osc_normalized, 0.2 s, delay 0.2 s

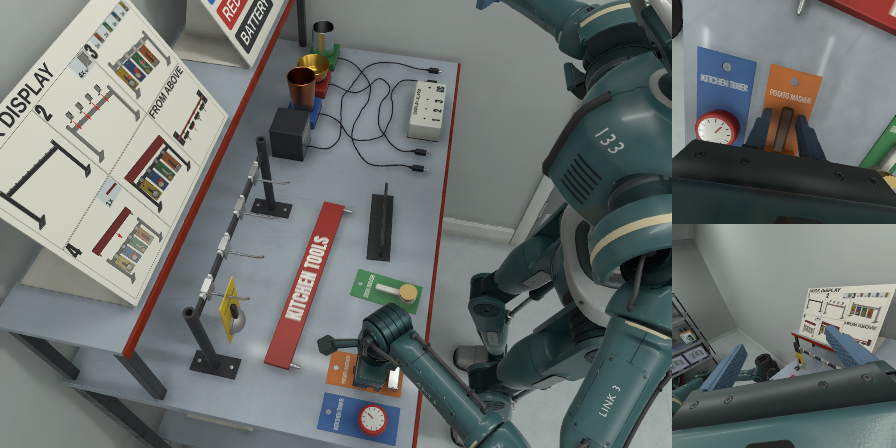R 368 -78 570, 64 76 -7, 76 -64 0, 110. L 420 286 16, 14 -1 -99, -3 -100 1, 34. Base. Camera 419 626 954, 9 -57 -81, -99 -16 0

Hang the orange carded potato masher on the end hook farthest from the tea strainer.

[0.000, 0.000, 0.000, 0.000, 0.000, 0.000, -1.00, -0.001, -0.001, 0.007, 0.000, 0.000, 0.000, 0.83, 0.000, 0.000, 0.000]
